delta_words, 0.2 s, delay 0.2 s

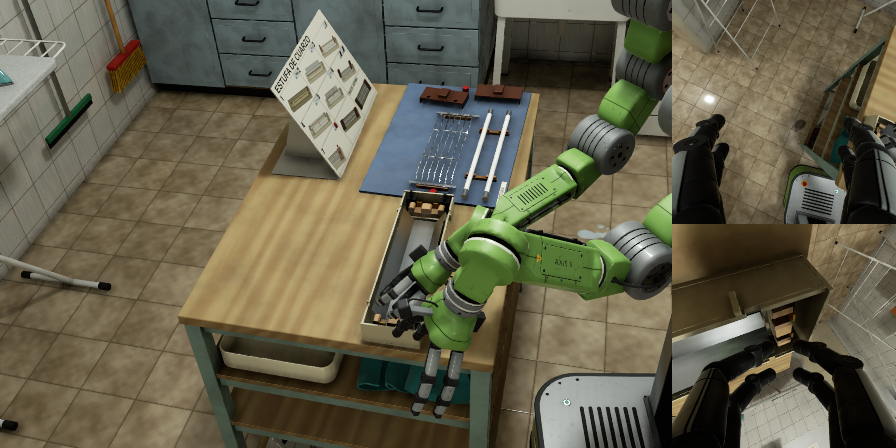R -8 1173 1100, -75 66 -6, -25 -37 -89, 19, tips 18 -18 147, 18 17 147, -18 18 146, -18 -18 146. L 30 972 769, -44 90 -4, -12 -1 99, 126, tips 18 74 147, 18 -74 147, -18 -74 147, -18 74 147. Base. Camera 1246, -7 65 75, 99 10 0

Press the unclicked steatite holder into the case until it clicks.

R right 1 down 5 near 1 tipaway 0 close 13t500508500i500493500m500495500r500506500 L left 1 down 1 near 1 B500500500
